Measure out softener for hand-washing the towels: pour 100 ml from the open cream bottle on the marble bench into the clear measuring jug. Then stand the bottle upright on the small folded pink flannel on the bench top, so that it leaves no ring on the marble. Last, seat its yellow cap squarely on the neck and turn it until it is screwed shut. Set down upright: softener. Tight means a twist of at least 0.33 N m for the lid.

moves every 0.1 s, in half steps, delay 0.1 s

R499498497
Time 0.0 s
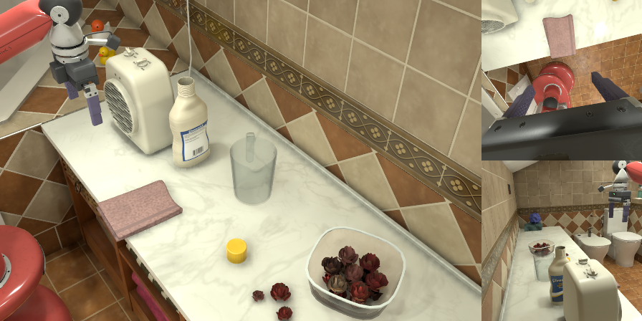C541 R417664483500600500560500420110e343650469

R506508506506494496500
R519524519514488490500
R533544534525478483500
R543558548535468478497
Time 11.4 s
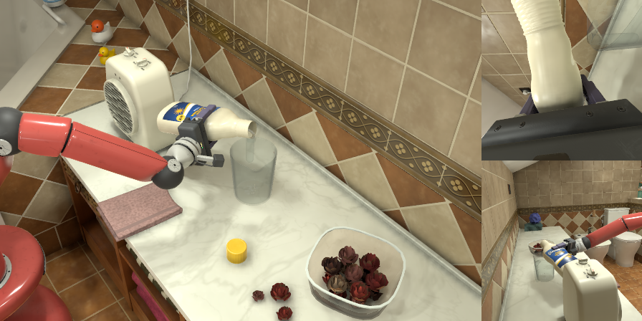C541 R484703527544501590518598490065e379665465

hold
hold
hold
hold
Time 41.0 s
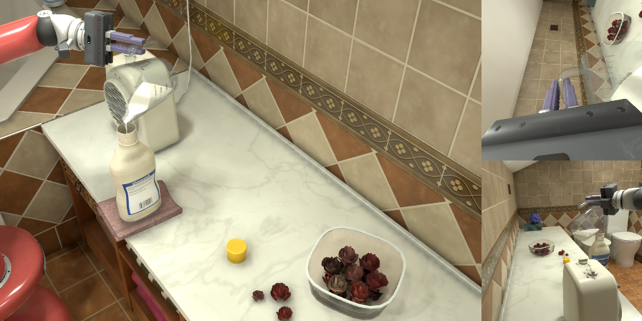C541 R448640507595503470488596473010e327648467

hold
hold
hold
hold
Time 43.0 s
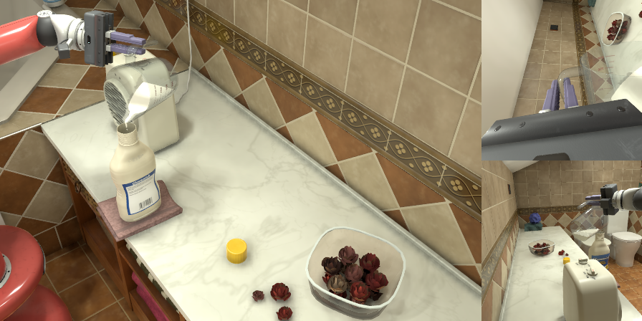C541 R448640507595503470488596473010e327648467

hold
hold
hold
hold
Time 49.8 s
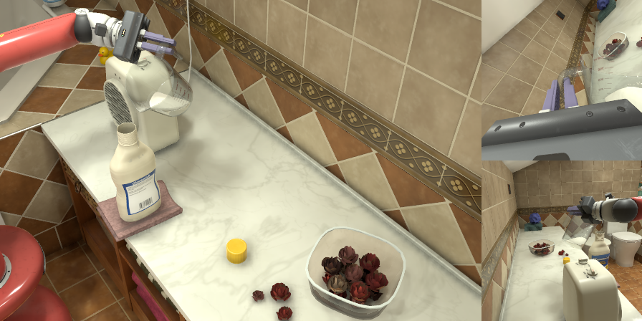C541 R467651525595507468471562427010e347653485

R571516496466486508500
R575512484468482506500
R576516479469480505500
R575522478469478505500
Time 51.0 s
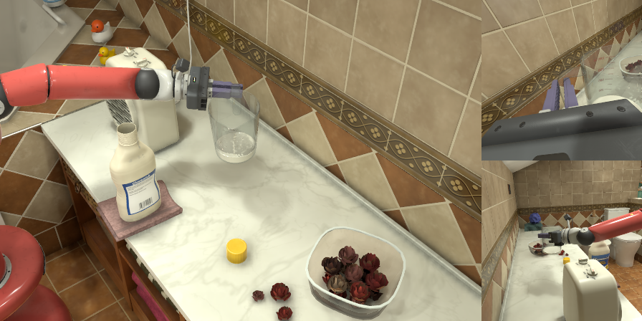C541 R503685526600508500499511401010e368662490

R520604523485490501500
R523602520487490502500
R521590513491494501500
R518576508494496500500
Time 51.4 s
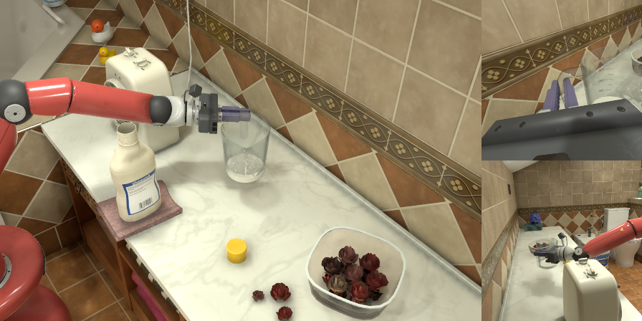C541 R507706531599510506506502400010e377668492

R513560504
R508550501
R503536499
R499526497497500501500
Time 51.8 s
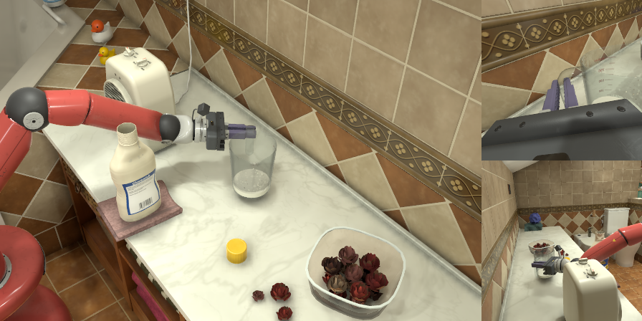C541 R510719532599510507507501400010e383672493

R498514499
R498510499
R500506500
R499504497
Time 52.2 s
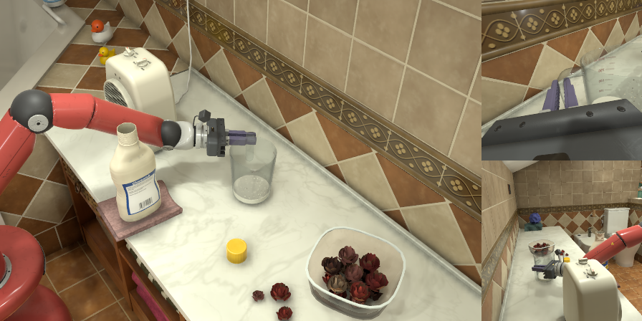C541 R510723532599510507507500400010e384673494

hold
hold
hold
R501500498502502501518
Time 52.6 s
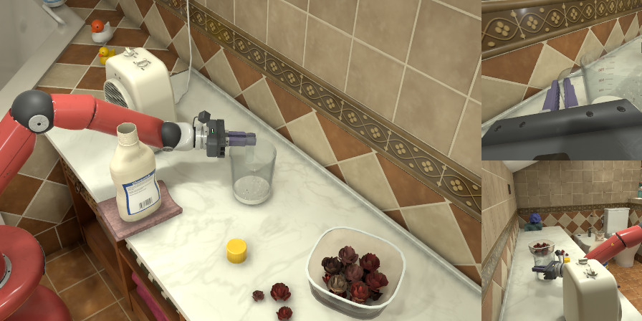C541 R510723532599510507507500400010e384673494

hold
R500500500500500500500
hold
R494498498
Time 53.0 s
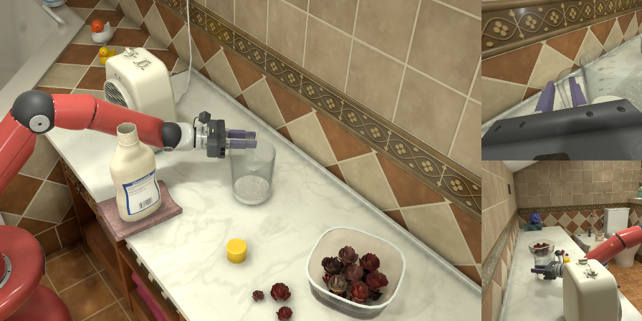C541 R510723532599510507507500400028e384674494

R488496498
R478494497
R470494496
R465492497
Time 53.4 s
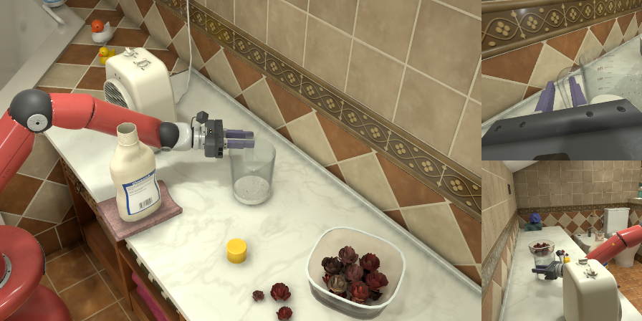C541 R506723531599510507507500400028e381671493

R463492496
R468494496
R474496496
R484496497
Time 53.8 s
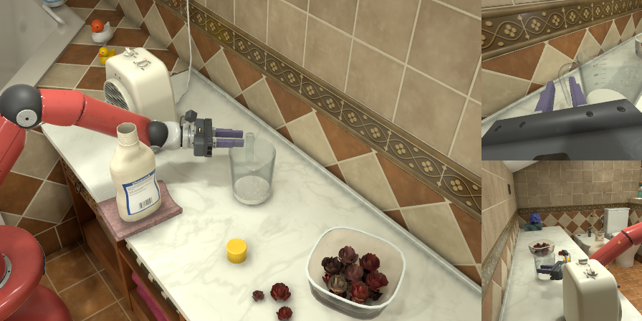C541 R500722531599510507507500400028e377668492

hold
R499498497
hold
hold
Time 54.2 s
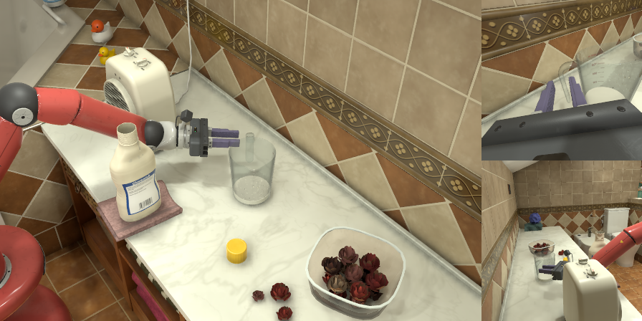C541 R499722531599510507507500400028e377667492

R500494500
R500480500e501484504
R499464497e501466504
R499454497e501456503
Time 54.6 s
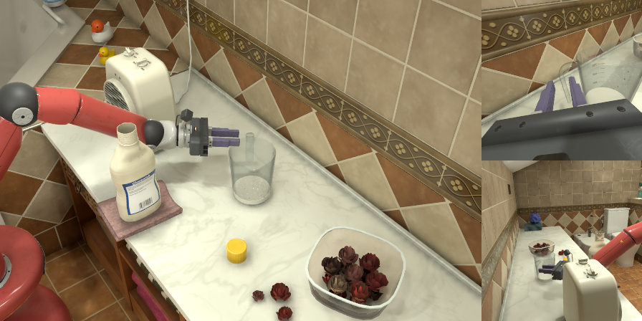C541 R499719531599510507507500400028e376664492

R498460499e503460503
R500472500e503472503
hold
hold
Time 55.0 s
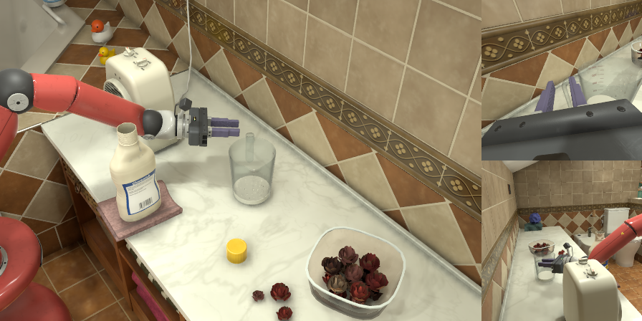C541 R499712531599510507507500400028e377658492

hold
hold
hold
R501478484501508509500
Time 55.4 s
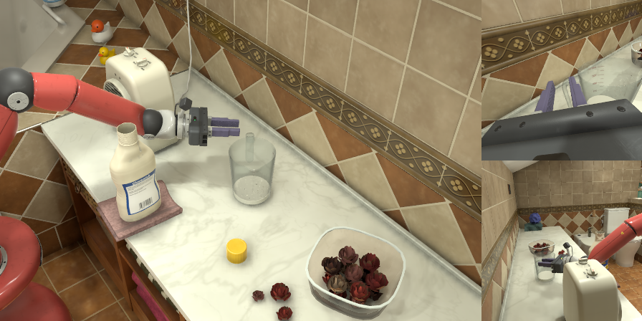C541 R499712531599510507507500400028e377658492

R503458465501516517504
R503438453501522523500
R505436447501524528503e478482482
R502438448500520532500e487484470
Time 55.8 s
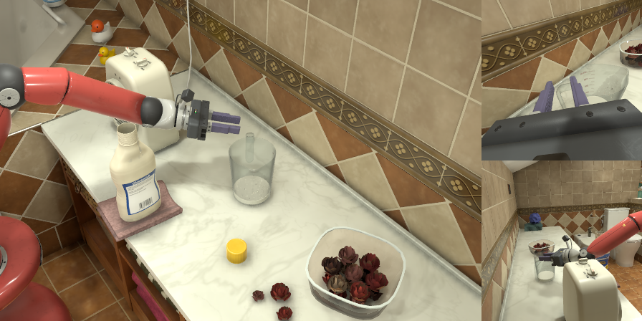C541 R500704524597522495495500400035e371654491

R499450445497512535505
R493464451494500538500
R487478456491490539506
R481500462488474542500
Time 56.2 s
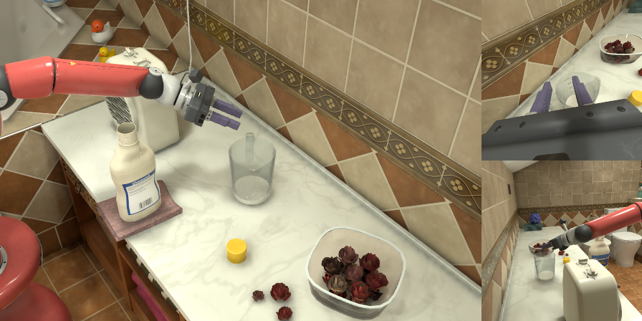C541 R499694514589545489490496401046e370651482

R476518469486460542506
R475528473487452540500
R472530476485450539506
R471532474485450539500
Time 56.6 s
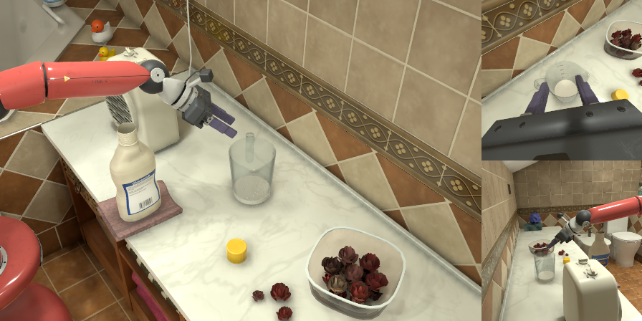C541 R494699507570571508524487404058e372651468

R470532471484448541505
R471532461484448541500e552536445
R471532453483448539506e555542453
R473532441482448536500e555546461
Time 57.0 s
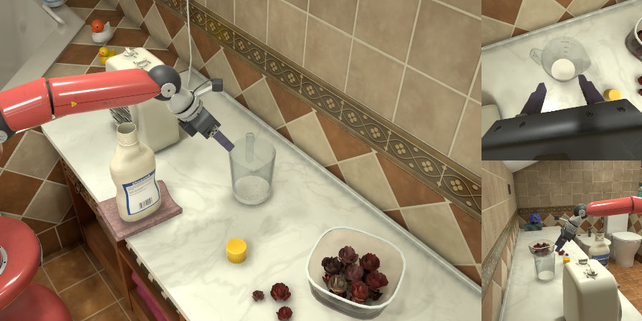C541 R489704501547586519555489418069e381657457

R476532431481448534506
R479530415477448530500
R484528402476450528504
R490526389476452522500
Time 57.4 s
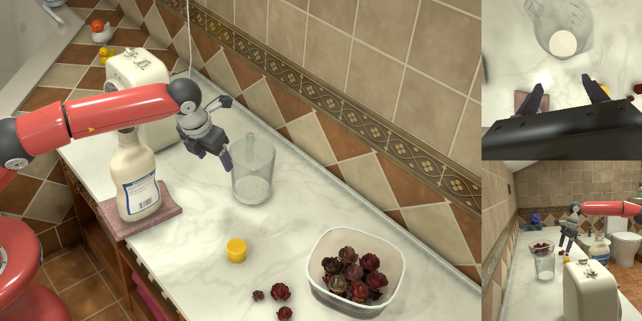C541 R484710484516597518586496448079e391666451

R498524379475452517504
R503526377477454511500
R508530385479458508500
R523554404481460506500
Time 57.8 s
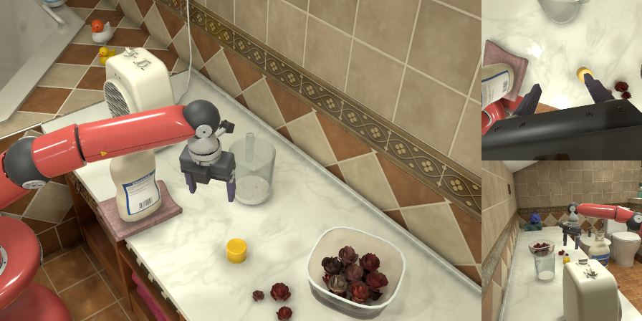C541 R485716459503600506598498479083e397674447

R536576430485464506500
R540584462492472504500
R535570488496482501503
R525552502499488497500
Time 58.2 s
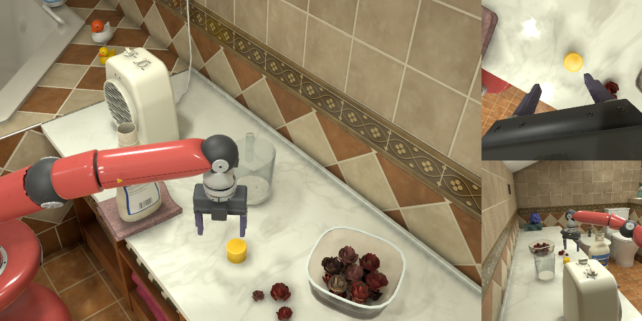C541 R491729450499600501600501499083e406687447

R518538504499492497500
R508518501
R504506501
R498500499500500500500
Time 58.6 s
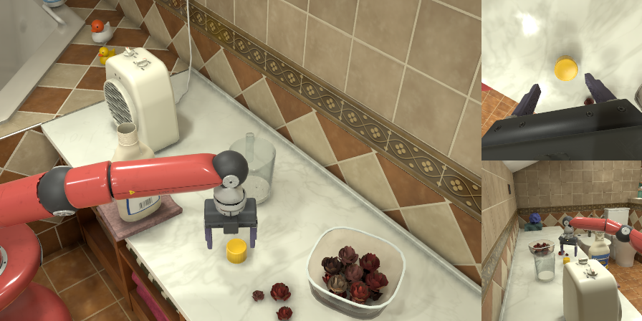C541 R495736450500600500600500503086e408690448

hold
R497500501500500500495
R503510505
R509524511500500500493
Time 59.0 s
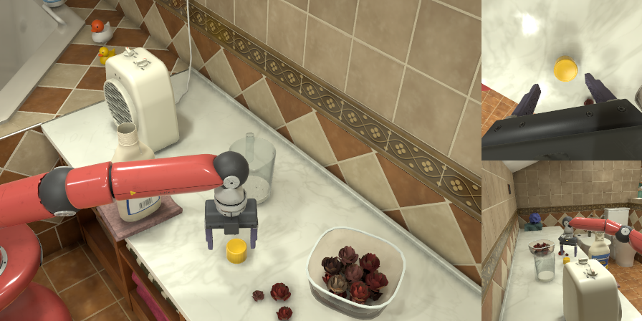C541 R495737450500600500600500503081e409691448

R512536514
R510540514500500500495
R505536510
R503528505
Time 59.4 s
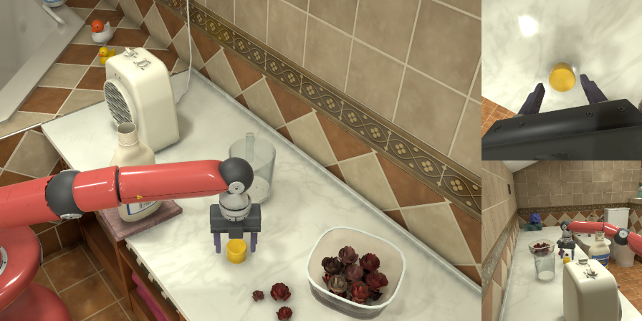C541 R497745453500600500600500503069e411695449

R500518500
R498512499
R497504501
R497500501
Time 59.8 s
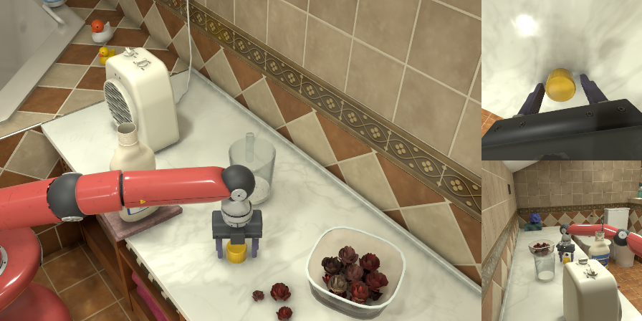C541 R498749453500600500600500503069e411695449

hold
R498498499500500500460
R498498499500500500460
R497498501500500500460
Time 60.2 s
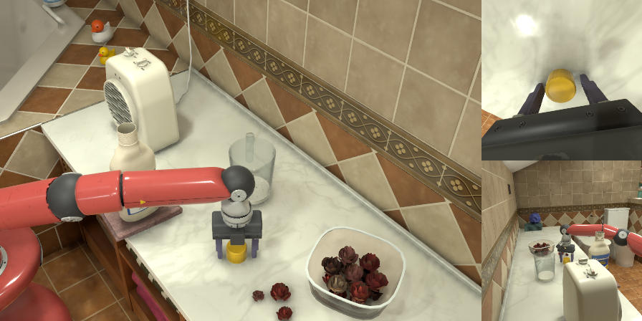C541 R498749453500600500600500503058e411696449

R497498501501500498460
R497498501501500498490
R498496499500500500490
R498498499500500500490
